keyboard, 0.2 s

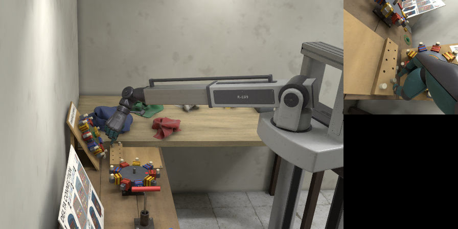R -215 929 1787, -25 97 8, -28 0 -96, 9, tips 15 28 122, 15 67 123, 6 36 87, -8 31 79, -18 32 71. Base. Camera 986, 3 40 92, 100 -7 0

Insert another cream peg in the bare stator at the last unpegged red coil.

> f9 x1
